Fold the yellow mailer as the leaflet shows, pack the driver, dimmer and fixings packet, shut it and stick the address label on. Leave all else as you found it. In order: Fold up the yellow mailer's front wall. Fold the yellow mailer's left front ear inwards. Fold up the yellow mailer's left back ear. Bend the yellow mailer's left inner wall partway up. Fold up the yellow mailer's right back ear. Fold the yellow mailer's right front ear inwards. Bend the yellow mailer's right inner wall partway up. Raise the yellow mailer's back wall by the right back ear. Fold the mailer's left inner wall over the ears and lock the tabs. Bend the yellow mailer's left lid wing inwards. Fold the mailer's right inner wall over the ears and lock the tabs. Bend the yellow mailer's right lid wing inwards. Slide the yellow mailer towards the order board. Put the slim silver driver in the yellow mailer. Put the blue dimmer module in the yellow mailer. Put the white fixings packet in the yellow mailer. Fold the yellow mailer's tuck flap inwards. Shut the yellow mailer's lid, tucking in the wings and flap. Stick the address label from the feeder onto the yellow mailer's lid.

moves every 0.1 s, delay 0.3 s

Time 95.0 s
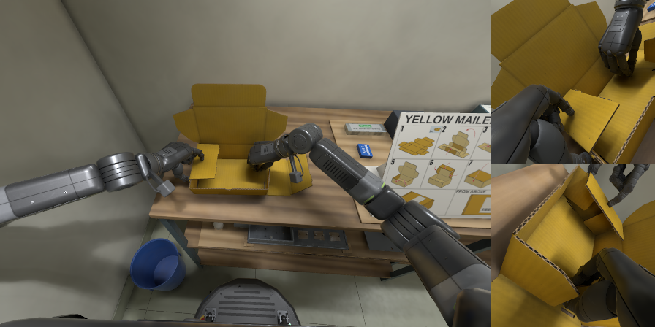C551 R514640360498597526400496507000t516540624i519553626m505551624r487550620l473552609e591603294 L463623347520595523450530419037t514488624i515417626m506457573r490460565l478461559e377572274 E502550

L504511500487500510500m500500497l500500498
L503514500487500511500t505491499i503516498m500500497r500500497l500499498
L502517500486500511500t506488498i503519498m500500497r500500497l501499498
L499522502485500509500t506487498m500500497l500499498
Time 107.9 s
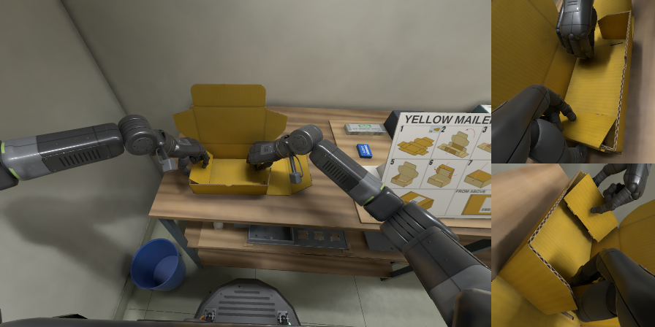C551 R513640361495596527400493507000t516540624i519554626m505551624r487550620l473552609e590604293 L463628349498600498423498437023t514479624i515426625m506456573r490461564l479460557e384562291 E502550

L499502498500495499500t499503500i500495500
L499502498500495500500t499503500i500496500
L499502498500496500500t499505500i500495500
L499502497500496500500t500504500i500496500
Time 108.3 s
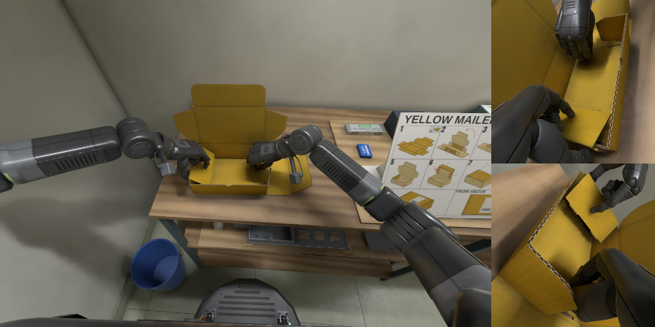C551 R513640361495596527400493507000t516541624i519554626m505551624r487550620l473552609e590604293 L463628348499600500424499435033t516486625i515419626m506456574r490460566l478461559e383562289 E502550

L499502497500495500500t500505500i500495499
L499502497500494500500
L499502497500494499500t500505499i501495499e498499497
L500502497500493499500t500504500i501497500
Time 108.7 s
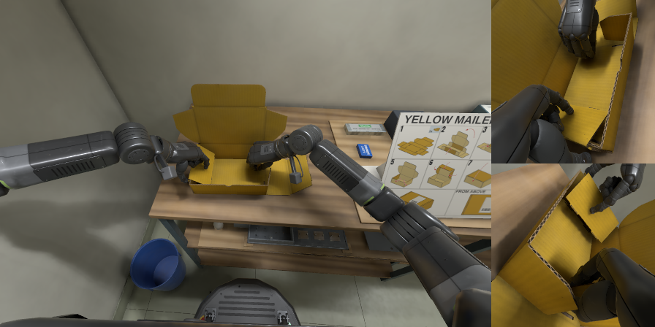C551 R513640361495596527400493507000t516541624i519554626m505551624r487550620l473552609e590604293 L463628346500600500428500430041t515490625i515412626m506456574r490460566l478461559e382563288 E502550

L500502497501493499500t500506500i501496500
L500502497501493499500t500504500
L500502497501492499500t500504500i500498501
L501501497501492499500t500503500i500499501
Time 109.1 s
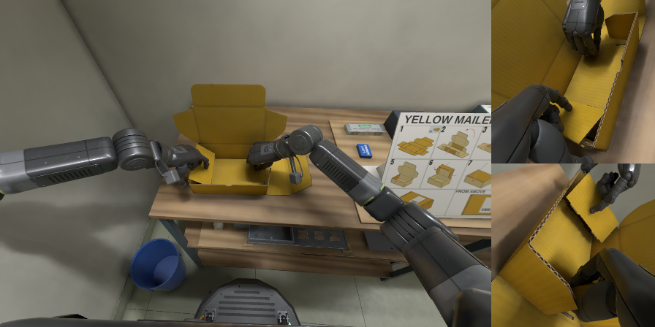C551 R513640361495596527400493507000t516541624i519554626m505551624r487550620l473552609e590604293 L463629344501600501434501425048t515495624i515407624m506456574r490460566l478461559e381563286 E502550

L503502497501489499500t500501500i499502501
L504502498501486499500
L506502499502484499500
L506502500502484499500t501495501i500508502m500500499
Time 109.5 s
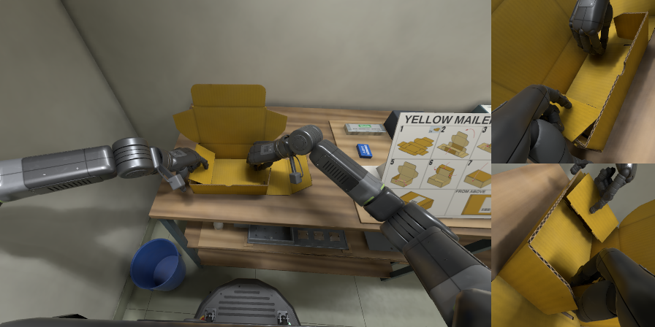C551 R513640361495596527400493507000t516541624i519554626m505551624r487550620l473552609e590604293 L463629342502600503443504418057t515501624i516401625m506456574r490460566l478461559e380565285 E502550

L505502501502488499500t501490501i500512502m500500497r500500497l501500497
L504502502502493499500t500487501i500515502
L502502503502496499500t500493500i500510501m500500497r500500497
L501502504502498499500t500494500i500510500m500500497r500500497l501499498
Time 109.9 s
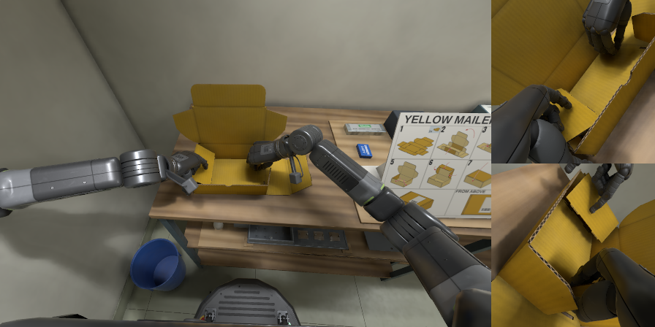C551 R513640361495596527400493507000t516541624i519554626m505551624r487550620l473552609e590604293 L465629341503600507461507408055t515500625i516402625m506456574r490460566l478461559e382569286 E502550

L500502505502499500500t500498499i500506499m500500497l501499498
L500503506502500500500t500495500i499507500m500500497r500500497l500500498
L499504506502500499500m500500497r500500497l500500498
L498505507502499499500t500489499i500509499m500500497l500500498
